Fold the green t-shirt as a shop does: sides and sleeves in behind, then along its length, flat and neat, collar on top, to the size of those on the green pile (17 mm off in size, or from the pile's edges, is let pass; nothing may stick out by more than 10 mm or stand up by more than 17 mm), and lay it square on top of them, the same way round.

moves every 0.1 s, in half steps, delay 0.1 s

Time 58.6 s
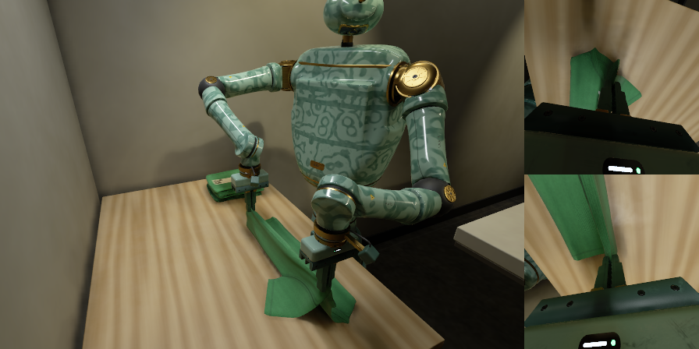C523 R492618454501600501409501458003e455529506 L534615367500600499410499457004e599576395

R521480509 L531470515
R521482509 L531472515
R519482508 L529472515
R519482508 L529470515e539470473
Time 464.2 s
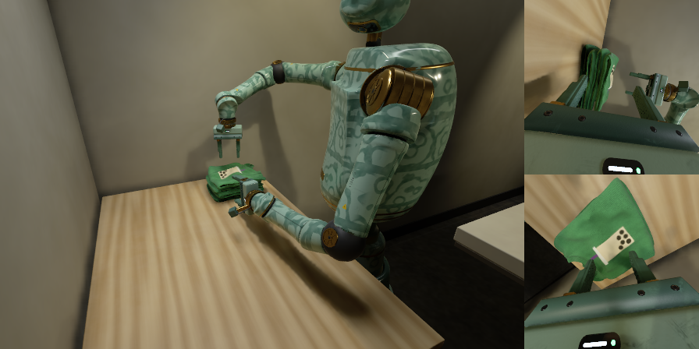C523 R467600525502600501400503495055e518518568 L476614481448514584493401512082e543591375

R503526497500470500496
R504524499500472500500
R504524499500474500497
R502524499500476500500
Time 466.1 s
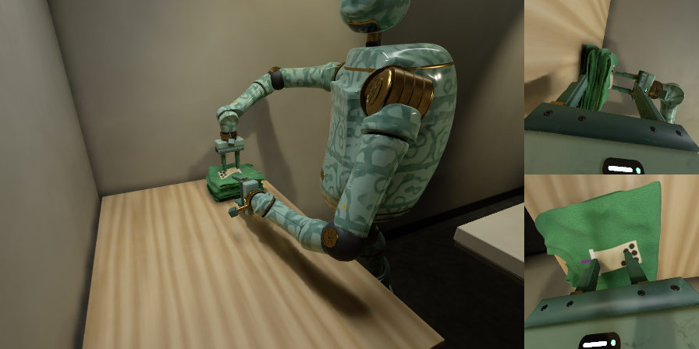C523 R468613525503600501410504457045e516525565 L476614481448514584493401512082e543591375

R500510500
R502510499
R502510499
R500512500
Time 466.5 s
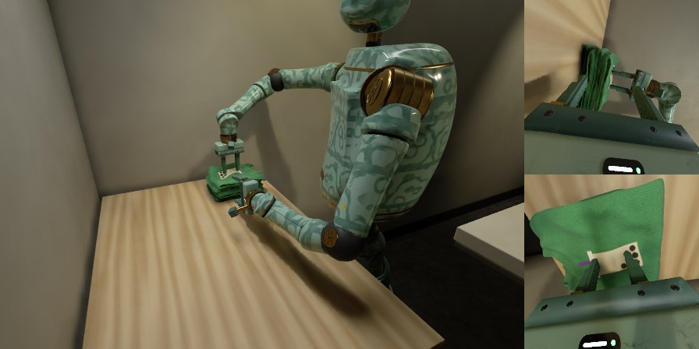C523 R468616525503600501410504457045e515526565 L476614481448514584493401512082e543591375

R500510500
R500508500
R500506500
R500506500
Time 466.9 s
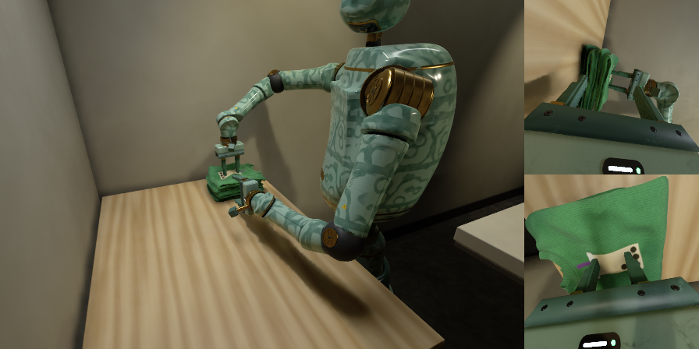C523 R468618525503600501410504457045e515528564 L476614481448514584493401512082e543591375

R502506499
R502506499
R502506499
hold
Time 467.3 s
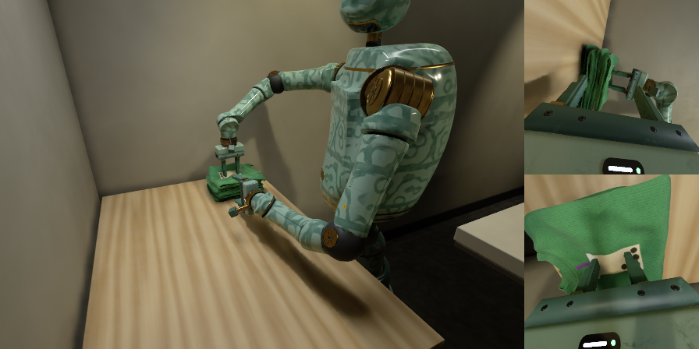C523 R468619525503600501410504457045e515528564 L476614481448514584493401512082e543591375

R500504500
R500506500
hold
R500506500
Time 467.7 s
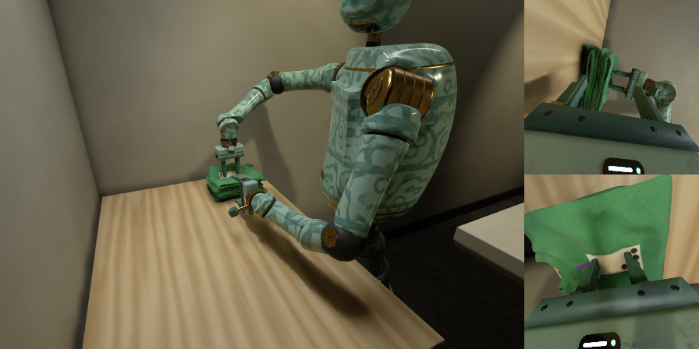C523 R468620525503600501410504457045e515529564 L476614481448514584493401512082e543591375

R500500500
hold
hold
hold
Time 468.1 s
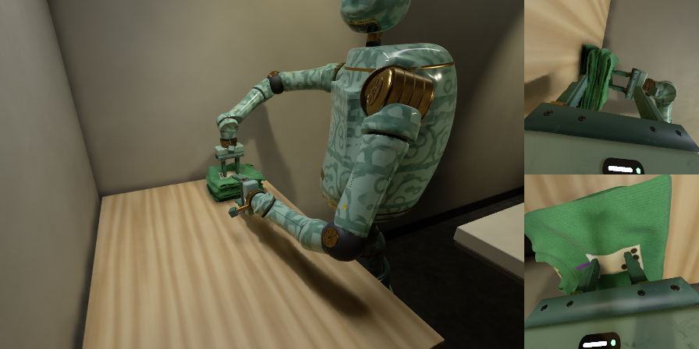C523 R467619525503600502410504457045e515529563 L476614481448514584493401512082e543591375

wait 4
R500502500
R498504499
R496504499
R495504497
R493504498
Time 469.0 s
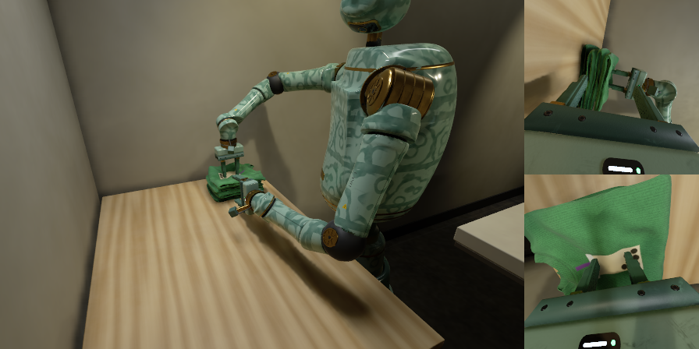C523 R467620524504600502410504457046e515529563 L476614481448514584493401512082e543591375

R493504498
R491504498
R491504496
hold
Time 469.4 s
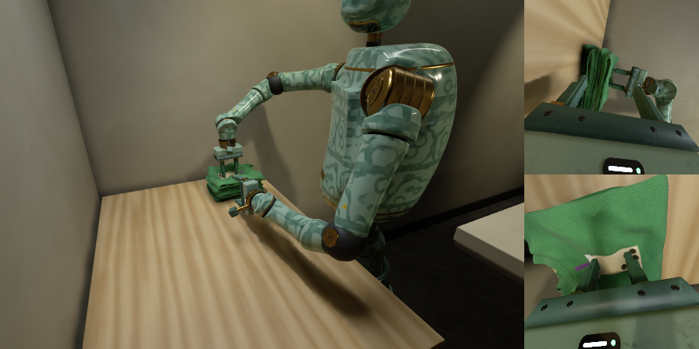C523 R466620524504600502410504457046e514529562 L476614481448514584493401512082e543591375

R493502498
hold
hold
hold
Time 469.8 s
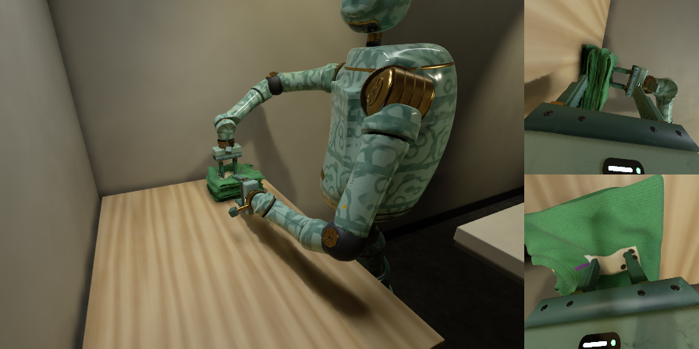C523 R465620524504600502410504457046e513529561 L476614481448514584493401512082e543591375

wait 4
R496504499
R495504497
R493502498
R493502498
R491504496
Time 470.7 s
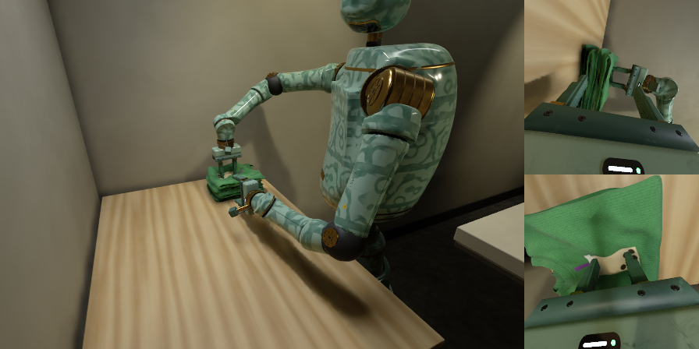C523 R465620523504600502410504457046e513530561 L476614481448514584493401512082e543591375

R493504496
R493502496
hold
R495504497
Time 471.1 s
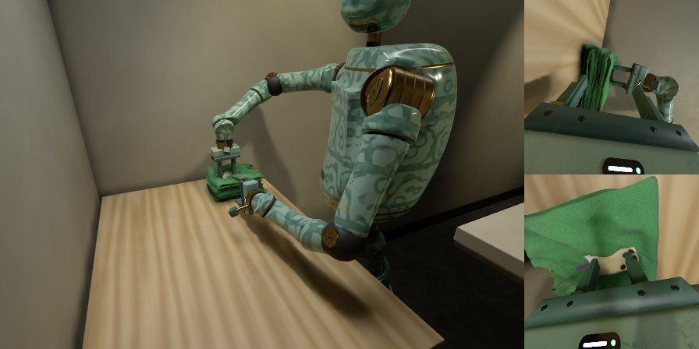C523 R463620523504600502410504457046e512530559 L476614481448514584493401512082e543591375

R496504499
hold
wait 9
R500502500
R502502501
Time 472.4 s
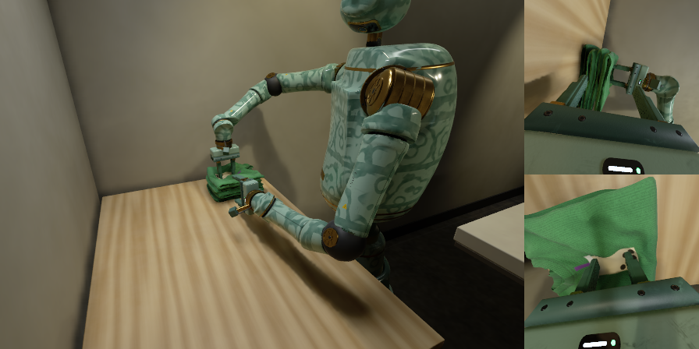C523 R463620522504600502410504457046e512530559 L476614481448514584493401512082e543591375

R502504501
R504504501
R505504503
R507504502
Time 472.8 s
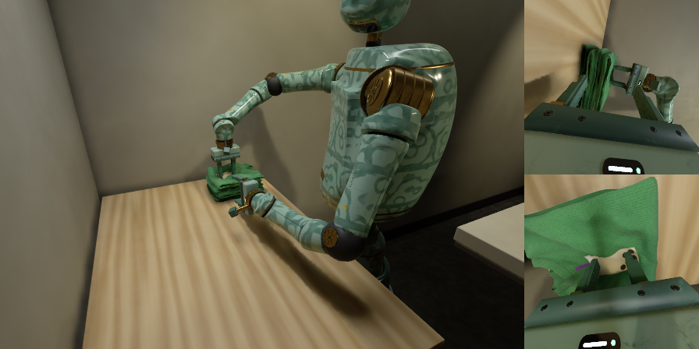C523 R464620523504600502410504457045e513530560 L476614481448514584493401512082e543591375

R509504502
R509504504
R507504504
R507504504
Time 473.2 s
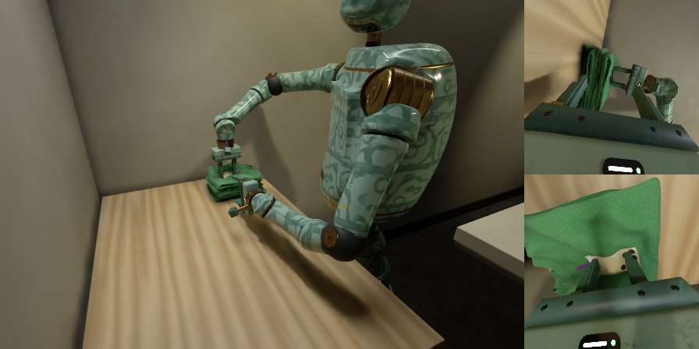C523 R465620523503600502410503457045e513530561 L475614481448514584493401512082e543591375

hold
hold
hold
R507504502
hold
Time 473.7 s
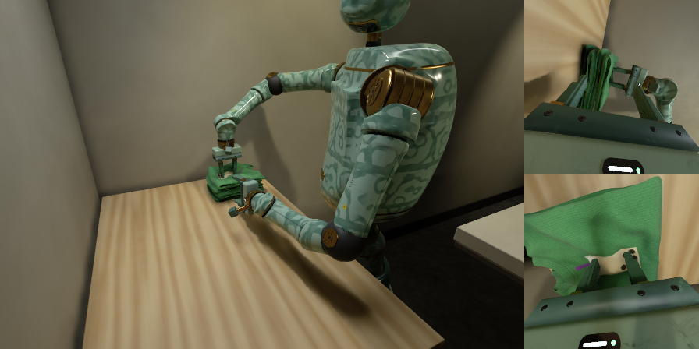C523 R465620523503600501410503457045e513530561 L476614481448514584493401512082e543591375

R507504504
R507506504
R509506504
R509506504
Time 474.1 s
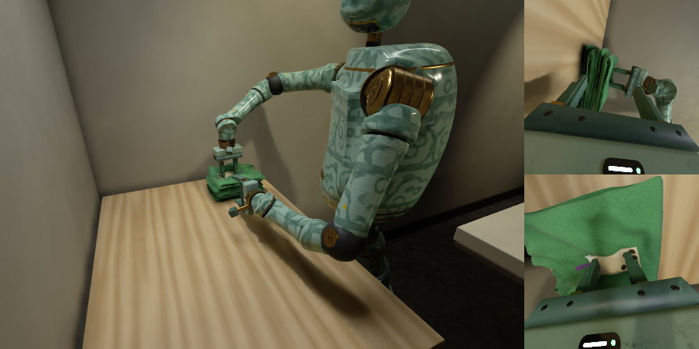C523 R466620523503600501410503457045e514529562 L476614481448514584493401512082e543591375

R510506506
R510506506
hold
R507506504
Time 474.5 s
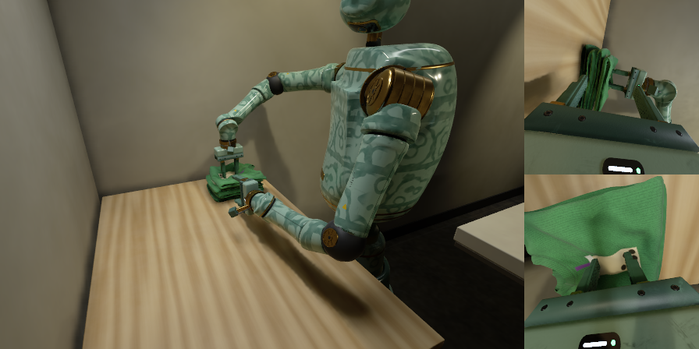C523 R467620524503600501410503457045e515529563 L476614481448514584493401512082e543591375

hold
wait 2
R505502503
R505496503
R505490503
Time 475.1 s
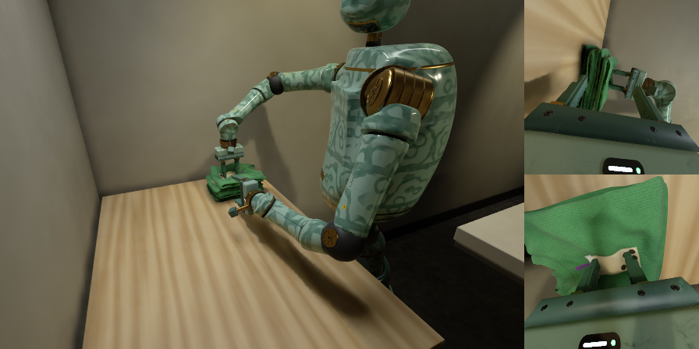C523 R467620524503600501410504457045e515529563 L476614481448514584493401512082e543591375

R502484501
R502478499
R502470499500500500510
R503466497
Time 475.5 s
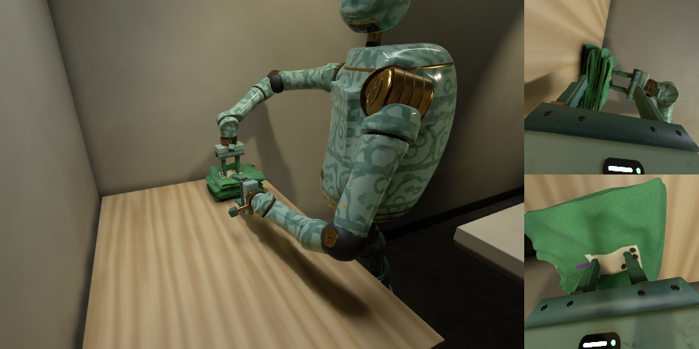C523 R468617524503600501410504457045e515527564 L476614481448514584493401512082e543591375

R507466496499500502516
R511462493
R513458493498500501512
R512454491
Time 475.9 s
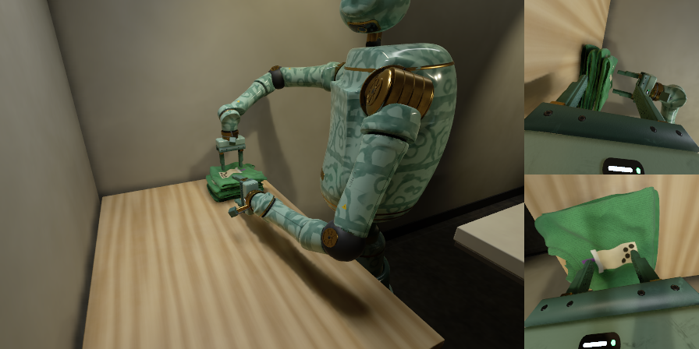C523 R469610524502600501410502457066e517523567 L476614481448514584493401512082e543591375

R514454490500500500512
R514452490501500502500
R514452492499500502511
R514454492
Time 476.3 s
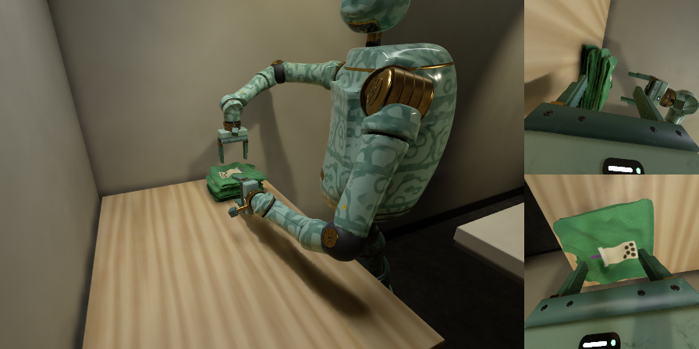C523 R472599522501600501410501457101e519516570 L476614481448514584493401512082e543591375

R514458492500500500509
R511462493500500500500
R511466493
R507478496
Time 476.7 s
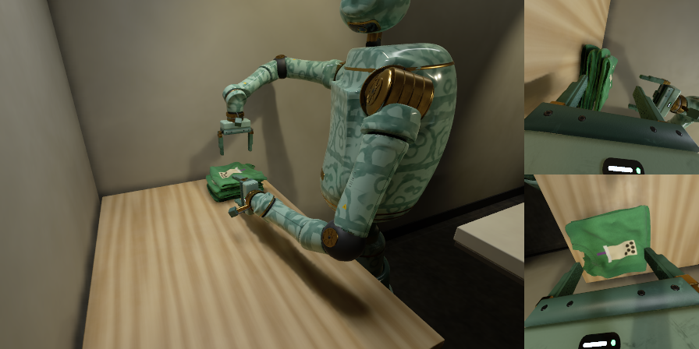C523 R474592520500600500410500457110e521513571 L476614481448514584493401512082e543591375

R503492497500500500500
hold
R500500500
R498500501500502500500
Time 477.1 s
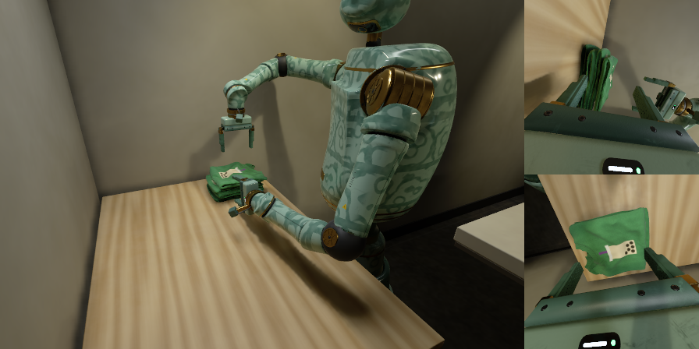C523 R475589520500600500410500457110e521511571 L476614481448514584493401512082e543591375

R496500499500508500500
R491500498500514500500
R487502497500518500500
R485504498500520500500
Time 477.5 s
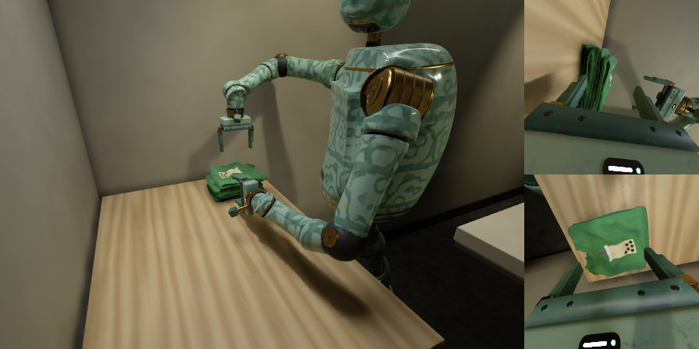C523 R474589520500600500408500462110e521512571 L476614481448514584493401512082e543591375

R483504498500524500500
R483504498500526500500
R481506497501526502500
R481506497501528502497
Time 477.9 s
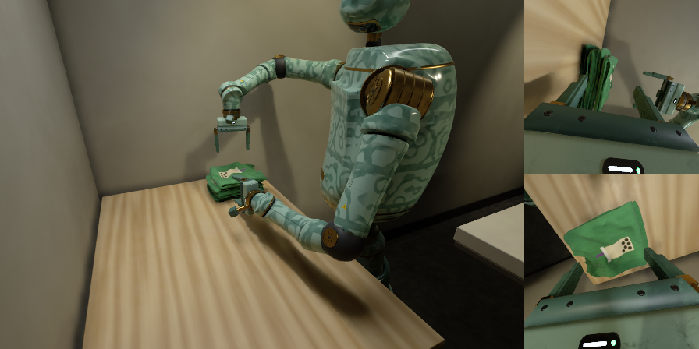C523 R470590519501600500402501480110e518513568 L476614481448514584493401512082e543591375

R481508497498532501500
R481508497498532501500
R479510497500534500500
R479512497501534502500
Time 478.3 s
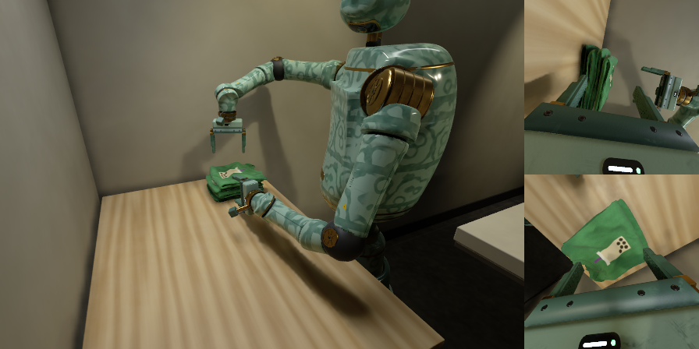C523 R466592518500600499400500500107e517515566 L476614481448514584493401512082e543591375

R481514497501536502500
R481514499500536500500
R483516498500536500500
R483518498500536500497
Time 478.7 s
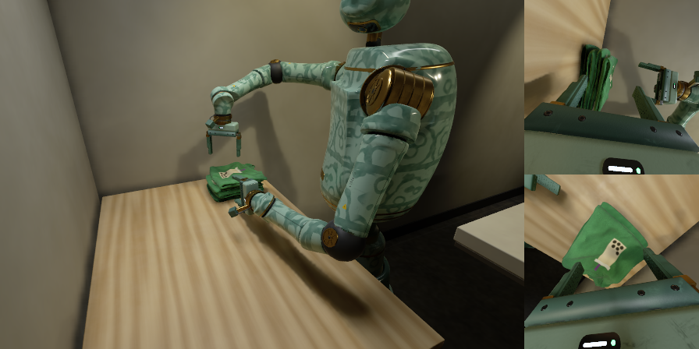C523 R462595518500600500403500525107e514518563 L476614481448514584493401512082e543591375

R483518498501538502500
R485520498500538500497
R487520497498536501500
R487522497498534501500
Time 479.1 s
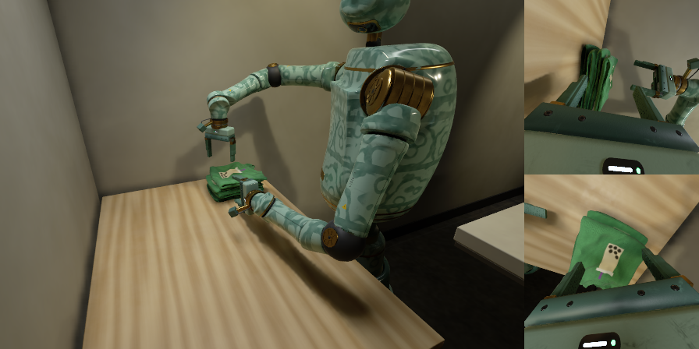C523 R458599517501600500415500553103e512523560 L476614481448514584493401512082e543591375

R487520499501534502500
R489522499501534502500
R491520498501532502500
R493520498500530500500
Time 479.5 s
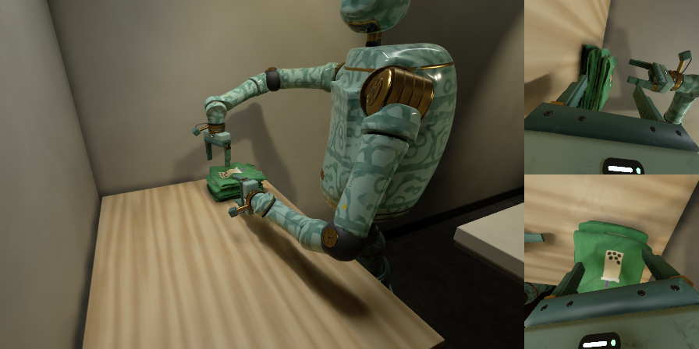C523 R456603517500600500429500570103e511525558 L476614481448514584493401512082e543591375

R493520498500528500500
R494520500500526500497
R496520499500524500500
R496516499501522502500
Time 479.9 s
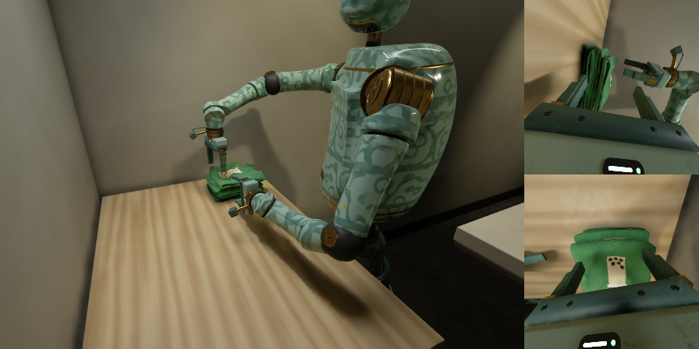C523 R454608517500600500445500584100e510529556 L476614481448514584493401512082e543591375

R498516499501518502500
R498514501500516500500
R498508501500510500500
hold
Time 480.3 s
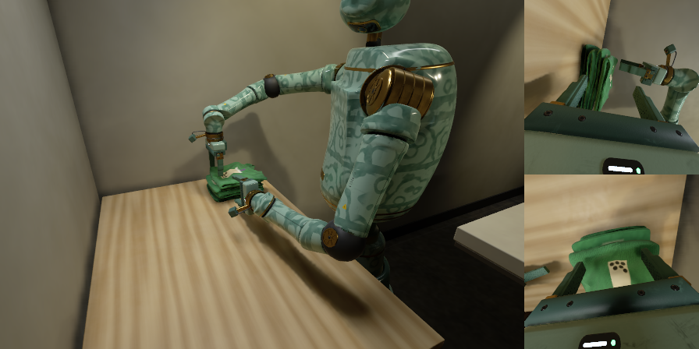C523 R453611517500600500458500591100e510531555 L476614481448514584493401512082e543591375

hold
R502498499
hold
R502504499
R502508501
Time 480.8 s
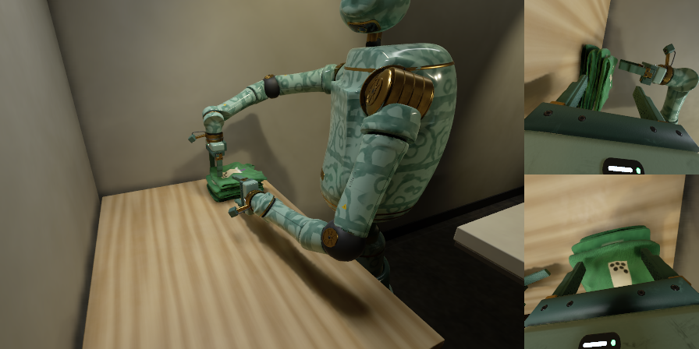C523 R453612517500600500459500591100e510532555 L476614481448514584493401512082e543591375

R502512501
R502512501
R502512499
R502510499
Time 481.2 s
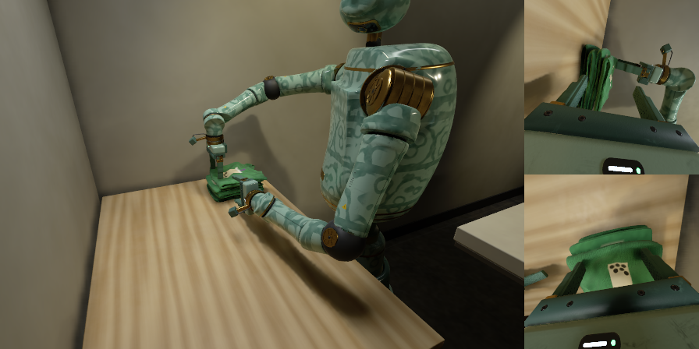C523 R453615517500600500459500591100e510533554 L476614481448514584493401512082e543591375

R502510499
R502510501
R502510501
R502512499
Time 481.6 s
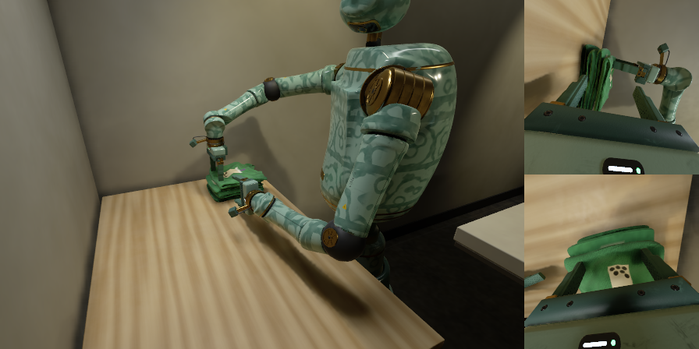C523 R454617517500600500459500591100e510534554 L476614481448514584493401512082e543591375

R502512499
R500510500
R500506500
R500506500
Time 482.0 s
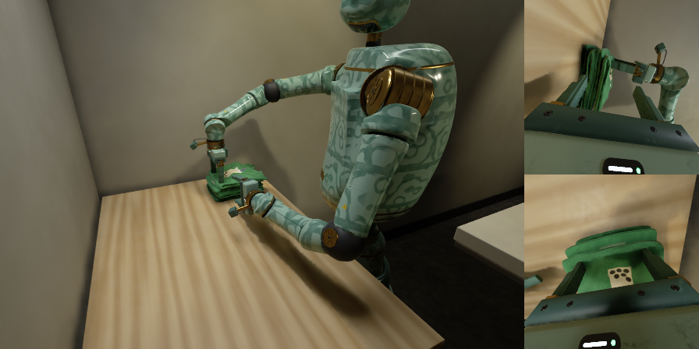C523 R454619517500600500459500591100e510536554 L476614481448514584493401512082e543591375

R500506500
R502506499
R502506499
R502506501
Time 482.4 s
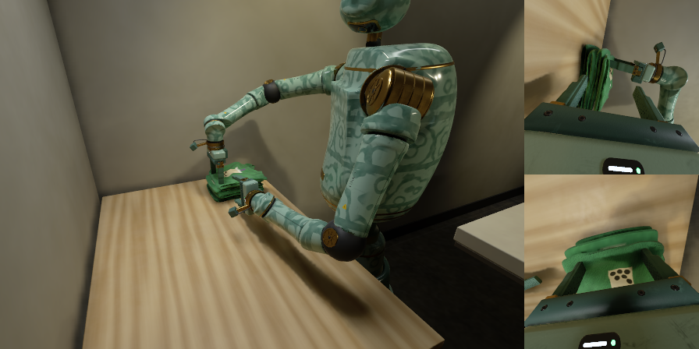C523 R454620517500600500459500591100e510536553 L476614481448514584493401512082e543591375

R501506502
R500498500
R502498499
hold
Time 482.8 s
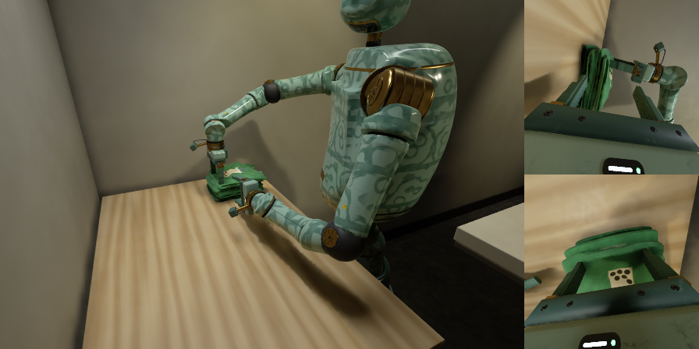C523 R454620517500600500459500591100e510536553 L476614481448514584493401512082e543591375

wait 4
R500502500
R498502501
R498502499
R498502499
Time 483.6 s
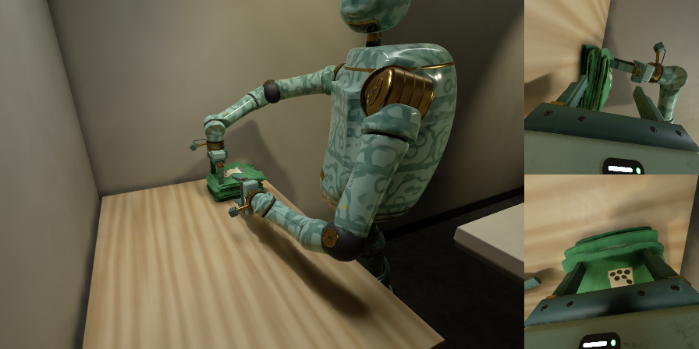C523 R453620517500600500459500591100e510536553 L476614481448514584493401512082e543591375

R496502499
R495502497
R493502498
R493502498
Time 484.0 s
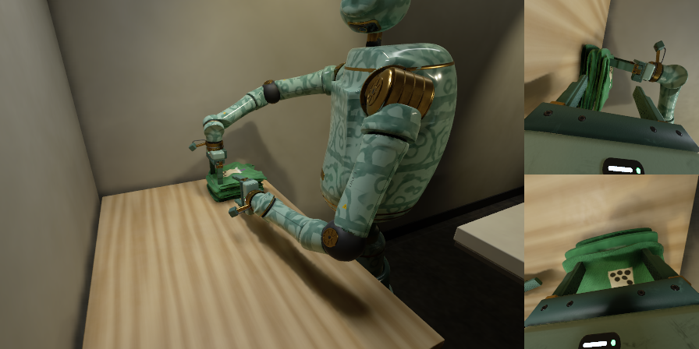C523 R453620516500600500459500591100e509537552 L476614481448514584493401512082e543591375

R493502498
R493502498
R493502498
R493502498
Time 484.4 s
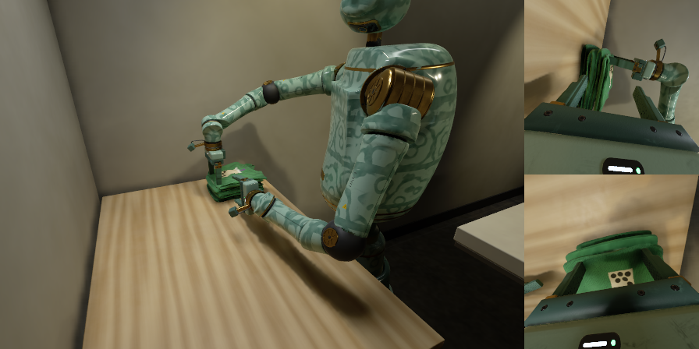C523 R451620516500600500459500591100e509537551 L476614481448514584493401512082e543591375

R495502497
hold
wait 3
R498502499
hold
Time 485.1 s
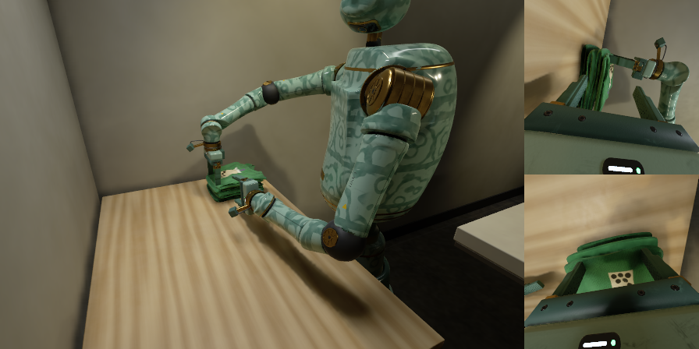C523 R451620516500600500459500591100e508537550 L476614481448514584493401512082e543591375

R498502499
R496504499
R495504497
R495502497
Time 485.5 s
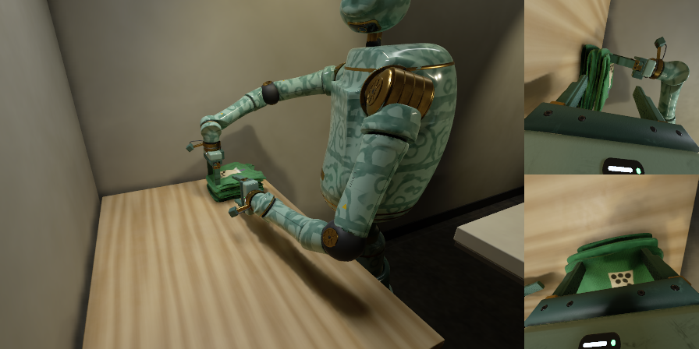C523 R450620515500600500459500591100e508537549 L476614481448514584493401512082e543591375

R493502498
R493504498
hold
R496502499
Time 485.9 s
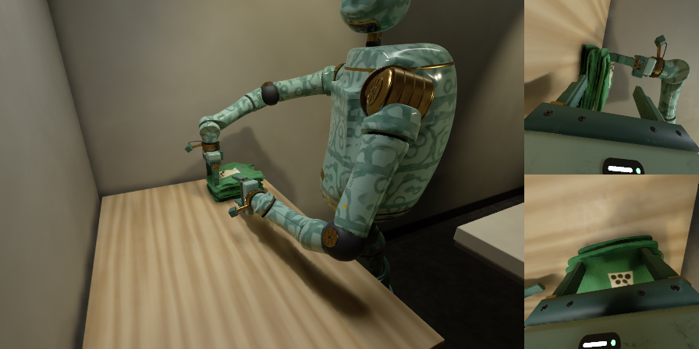C523 R449621515500600500459500591100e508538547 L476614481448514584493401512082e543591375

R496502499
R496502499
hold
hold
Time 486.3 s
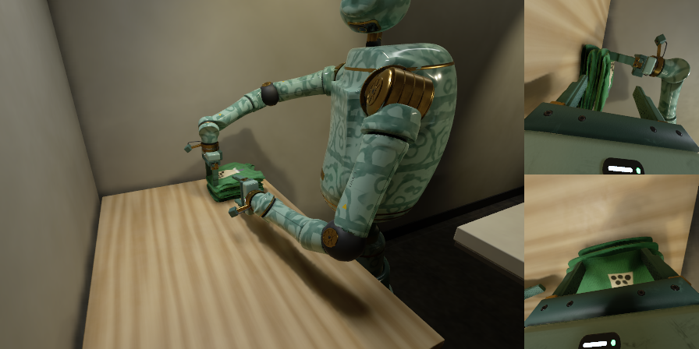C523 R449621515500600500459500591100e508538547 L476614481448514584493401512082e543591375

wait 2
R500504500
R500506500
R500506500
R498508501
hold
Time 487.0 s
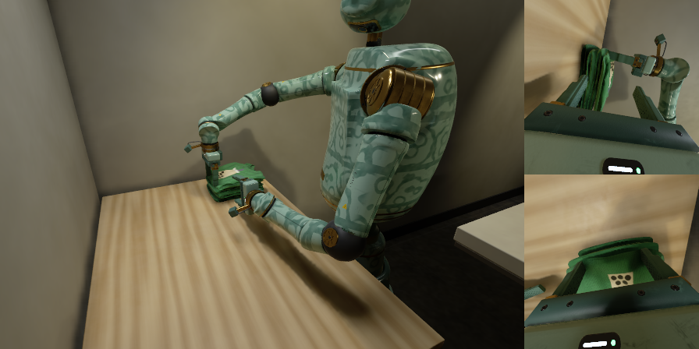C523 R449621515500600499459501591100e508538547 L476614481448514584493401512082e543591375

R500508500
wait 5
R498506501
R500500500
R500494500
R498486501
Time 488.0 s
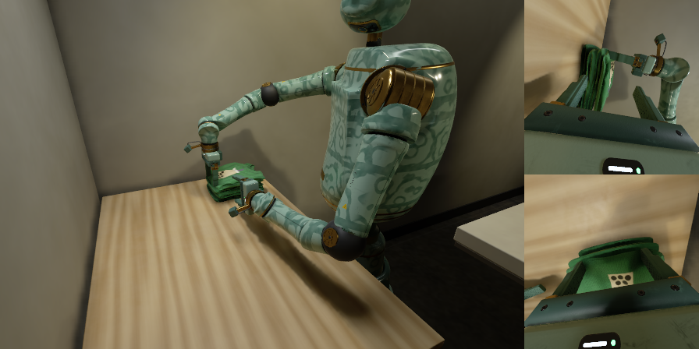C523 R449621515500600500459501591100e508538547 L476614481448514584493401512082e543591375

R500476500
R500468500
R504464501
R507460502500500500503
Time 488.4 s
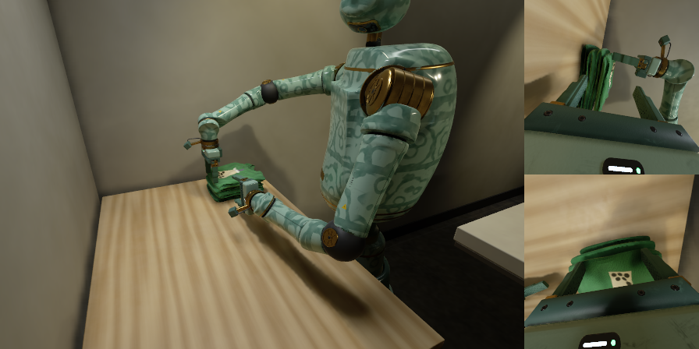C523 R448616515500600500459500591100e508534549 L476614481448514584493401512082e543591375

R509458504
R511454503
R515452502
R519450503500498500503
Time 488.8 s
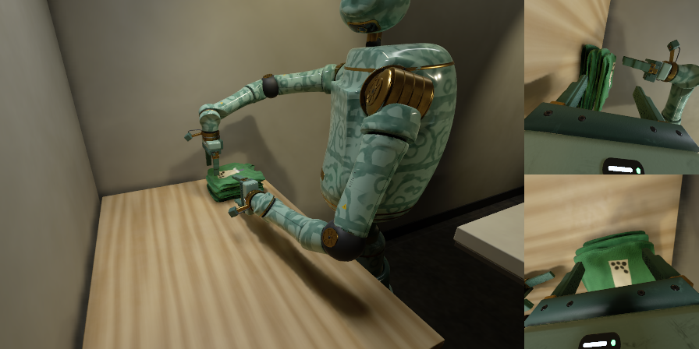C523 R450608515499600500459500591103e508530552 L476614481448514584493401512082e543591375

R522450507
R527450508
R529450507
R529452507499500498503
